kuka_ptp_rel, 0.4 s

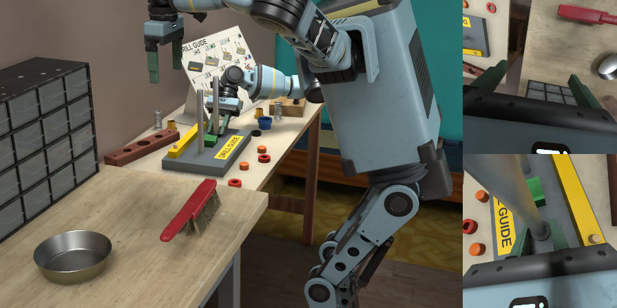R joints 50 24 -34 90 75 -77 121, 492 -78 53, 0 72 -69, 100 0 0, 34. L joints 8 122 23 101 122 -91 22, 408 438 405, 0 0 -100, 0 100 0, 110. Torso joints 455. Base. Camera -208 1658 786, 32 -86 -40, -94 -35 0

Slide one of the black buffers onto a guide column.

R: PTP_REL {A1 -0.13, A2 0.12, A3 0.04, A4 0.42, A5 -0.29, A6 0.12, A7 0.53}
R: GRIP(47.0)
L: PTP_REL {A1 0.07, A2 -0.02, A3 0.00, A4 0.03, A5 0.00, A6 -0.03, A7 0.02}
